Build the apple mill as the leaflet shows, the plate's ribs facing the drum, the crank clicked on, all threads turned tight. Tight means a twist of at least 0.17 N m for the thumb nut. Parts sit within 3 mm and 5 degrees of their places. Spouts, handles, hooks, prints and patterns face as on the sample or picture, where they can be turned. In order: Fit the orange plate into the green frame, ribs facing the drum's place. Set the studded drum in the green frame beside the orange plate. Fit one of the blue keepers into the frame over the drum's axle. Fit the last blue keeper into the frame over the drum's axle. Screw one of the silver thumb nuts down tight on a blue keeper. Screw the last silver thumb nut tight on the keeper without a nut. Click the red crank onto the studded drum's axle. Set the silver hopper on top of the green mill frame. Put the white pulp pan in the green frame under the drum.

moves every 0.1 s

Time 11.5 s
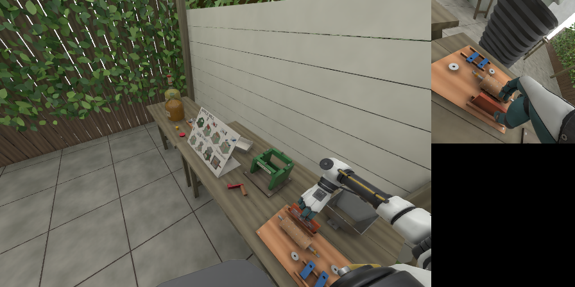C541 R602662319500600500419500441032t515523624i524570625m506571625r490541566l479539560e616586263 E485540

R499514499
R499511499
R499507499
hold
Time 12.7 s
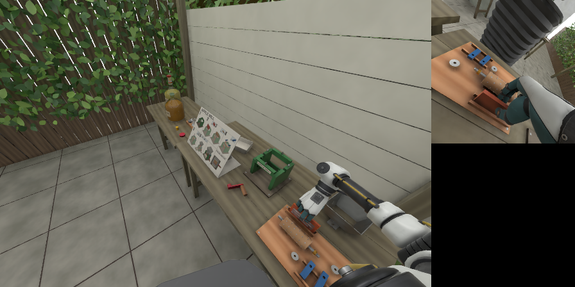C541 R602667319500600500419500441014t515532625i524562626m506561625r490541566l479539560e613592262 E485540

Rt500505500i500494500m500495500
Rt500505500i500494500m500494500
Rt500505500i500493500m500494500
Rt500500499i500498500m500497500
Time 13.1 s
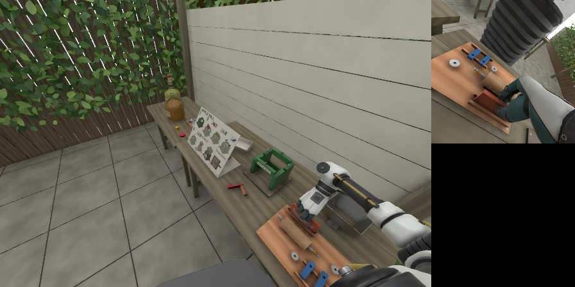C541 R602667319500600500419500441006t515534625i524556627m507556626r490541566l479539560e613592262 E485540

Rt501509497i499496498m499497498l500500499
Rt502518494i498493496m499494496r500500497l500500497
R499499500t502524491i497490496m499491495
Ri497490496r500500497l501500497
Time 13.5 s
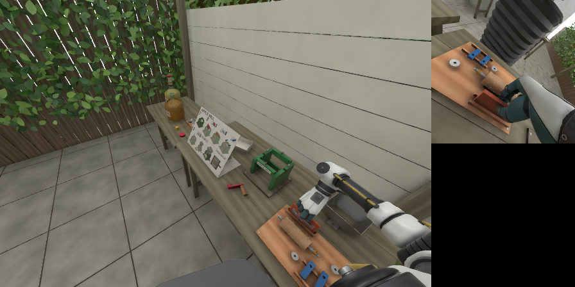C541 R602667319500600500419500441004t515537624i523556626m506555625r490540563l479539557e613592262 E485540

Ri498488496m499490495r500500497l501500498
Rl501501498
Ri498488495r500500497l500500498
hold
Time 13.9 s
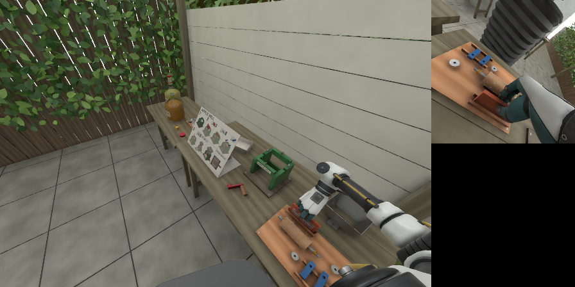C541 R602667319500600500419500441004t515536624i524555626m505555625r490540560l479540554e613593262 E485540

Rr500501497l500500498
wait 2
Rr500501498l500501498
hold
R499498498
Rr499501499l500501499
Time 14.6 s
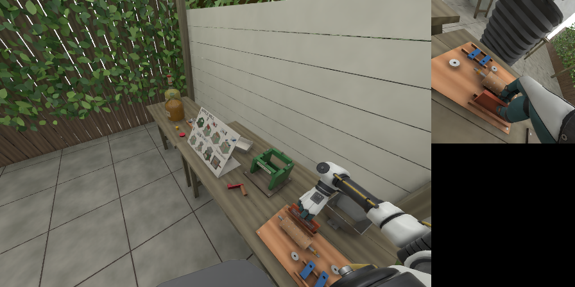C541 R602667319500600500419500441004t515536624i524555626m505555625r490542556l478541551e613592262 E485540

hold
hold
R500494499
R499490500
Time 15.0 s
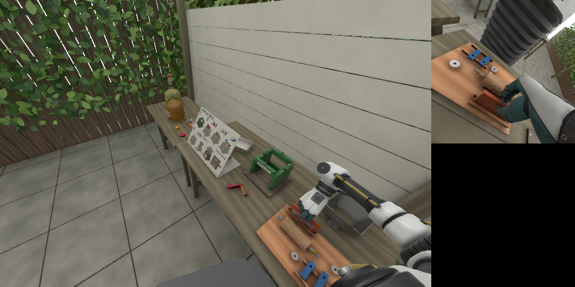C541 R602666319500600500419500441004t515536624i524555626m505556625r490543556l478542551e614591262 E485540

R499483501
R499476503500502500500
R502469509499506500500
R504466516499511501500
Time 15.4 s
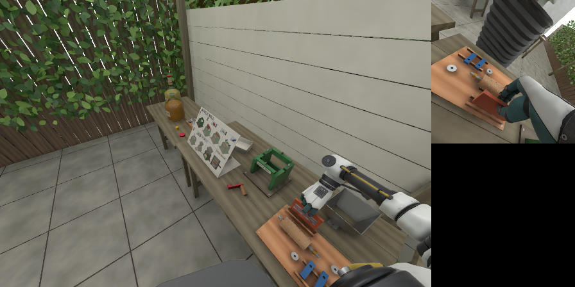C541 R602658321500600499417500444004t515536624i524555626m505556626r490543556l478542551e617583263 E485540

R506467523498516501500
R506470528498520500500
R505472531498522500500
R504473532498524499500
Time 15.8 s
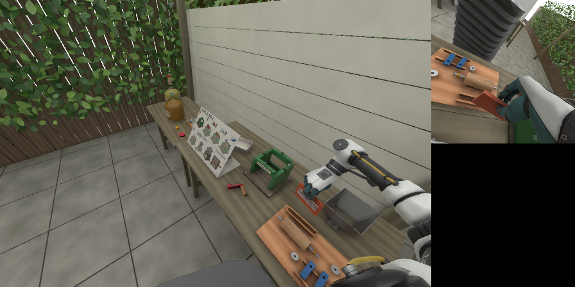C541 R605646332499600497405498469004t515536624i524555626m505556626r490543556l478542551e616581268 E485540

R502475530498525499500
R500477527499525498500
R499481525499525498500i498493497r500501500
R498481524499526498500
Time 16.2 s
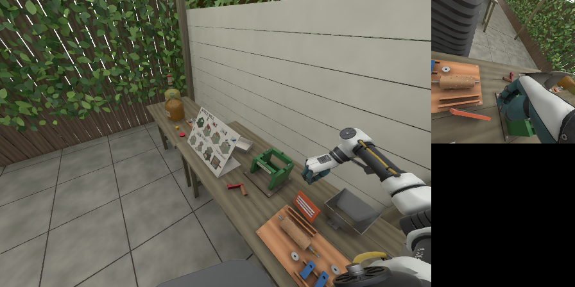C541 R606636346499600494400500509000t515545622i523551624m505550623r490543556l478542551e615581272 E485540

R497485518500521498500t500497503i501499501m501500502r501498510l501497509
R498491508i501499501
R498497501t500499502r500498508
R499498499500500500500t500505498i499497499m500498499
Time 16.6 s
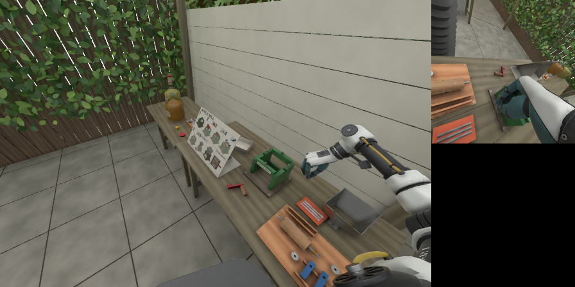C541 R605633349500600494403501523000t515542624i524552626m506551625r490540566l479539559e616579272 E485540

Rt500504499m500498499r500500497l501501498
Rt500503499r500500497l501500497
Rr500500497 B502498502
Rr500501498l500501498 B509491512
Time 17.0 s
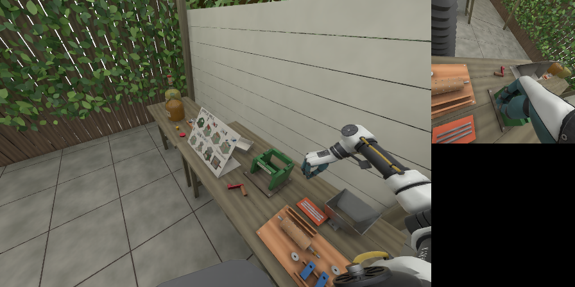C541 R606633349500600494403501523000t515543624i524551625m506551625r490540563l479539557e616579272 E485540

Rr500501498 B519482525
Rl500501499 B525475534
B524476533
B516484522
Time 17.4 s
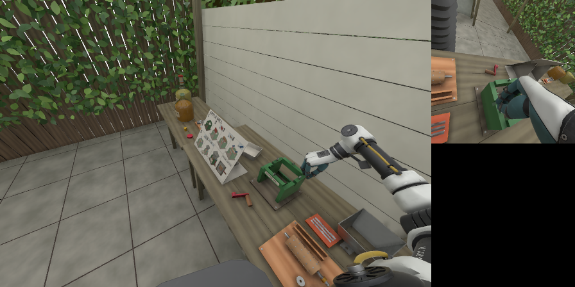C541 R605635349499600493403500523000t515543624i524551625m506551625r490541561l479540555e613580269 E485540

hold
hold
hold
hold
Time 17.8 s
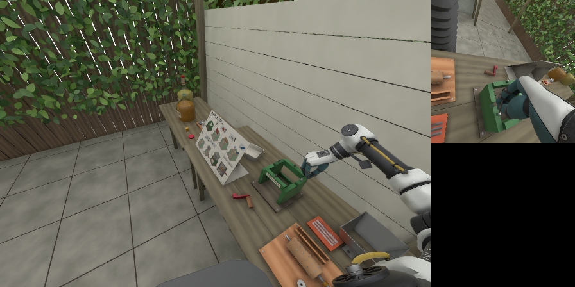C540 R605632349500600494403502523000t515543624i524551625m506551625r490541561l479540555e617577273 E485540

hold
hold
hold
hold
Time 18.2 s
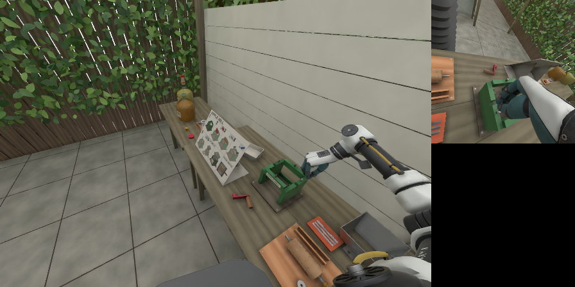C541 R605634349499600493403501523000t515543624i524551625m506551625r490541561l479540555e615579271 E485540

hold
hold
R500499497500499500500t500502499m500499499
R501500496t499490502i501510502m501511502r500500501l500500501
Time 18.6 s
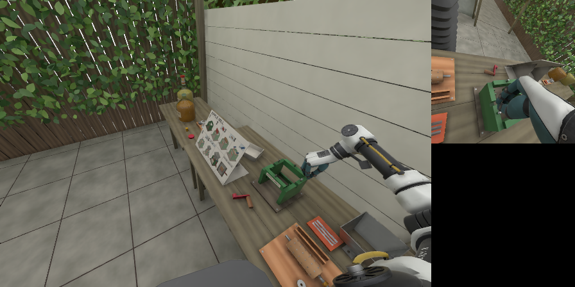C541 R606634349500600494403501522000t515543624i524551625m506551625r490541561l479540555e615579272 E485540

R502502494500497500500t499466503i503529504m501531504r500500502l500500502
R503503491501496500500t500452501i503546501m500548501r499501503l500499504
R504505488501494500500t501459498i500535499r500500502
R505506486501493500500i497523496m499523496r500500502l500500502
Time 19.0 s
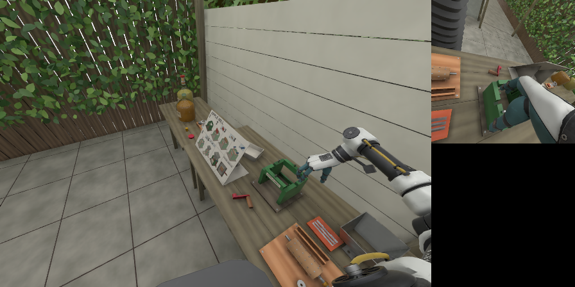C541 R607636345500600494401501515085t515496625i526595627m506598627r490541564l479539559e617577270 E485540

R505508485500493500500l500500501
R506509485500493500500r500499501
R505510485500493501500r500499501
R505511486501493501500
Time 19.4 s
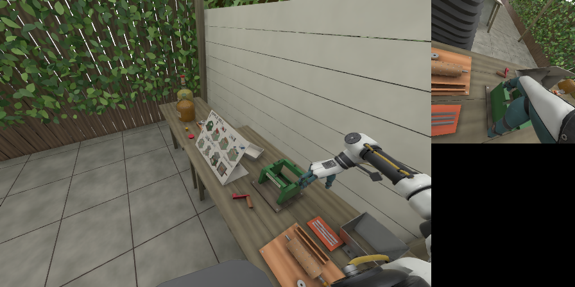C541 R610641340499600495400500505096t515491624i524602625m506603625r490540565l478539560e618575269 E485540

R505513487501493501500
R504514487501493501500
R503515487500493501500
R504514487500493500500
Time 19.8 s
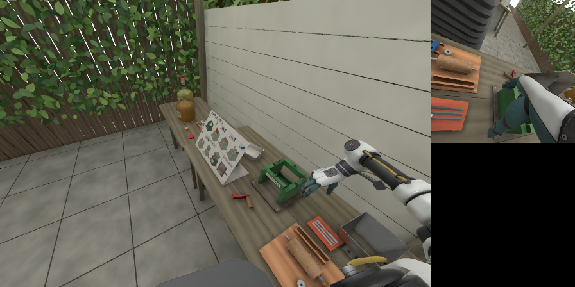C541 R612647335498600496400498495096t515491624i524602625m506603625r490540566l478539560e617578268 E485540

R504515489501493500500
R504516489501493500500
R503516489500494501500
R502516489500494501500
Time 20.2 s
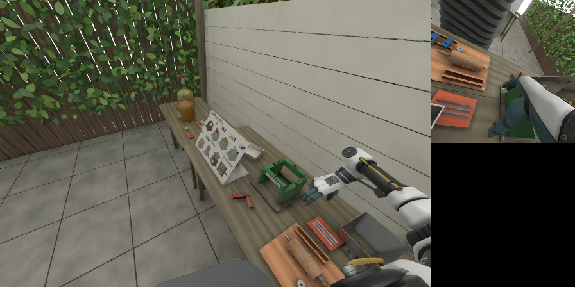C541 R614655330498600496401497486096t515491624i524602625m506603625r490540566l478539560e616583268 E485540

R503516490501494500500
R503517490501494500500
R503517490500494500500
R502516491501494500500
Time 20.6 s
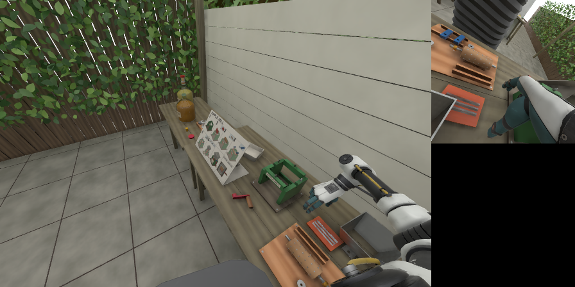C541 R616663327497600497403497477096t515491624i524602625m506603625r490540566l478539560e613589268 E485540

R502516491501495500500
R503516490501495500500
R503516491500495499500
R503516491500494499500
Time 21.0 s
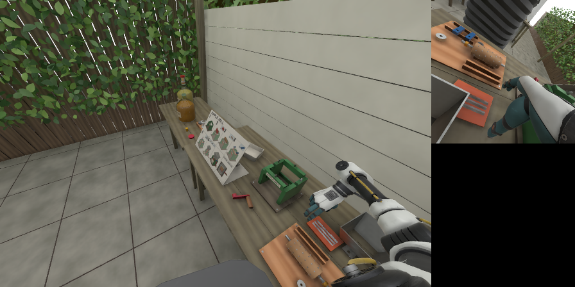C541 R618671323498600498405497469096t515491624i524602625m506603625r490540566l478539560e610594268 E485540

R503517491501494499500
R503516491501495500500
R503514492501496500500
R502510493501496499500
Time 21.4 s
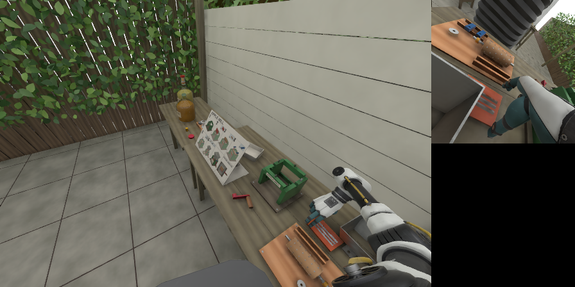C541 R620678320498600499407498463096t515491624i524602625m506603625r490540566l478539560e606599270 E485540

R500506495
R500503496500498499500
hold
R499499499
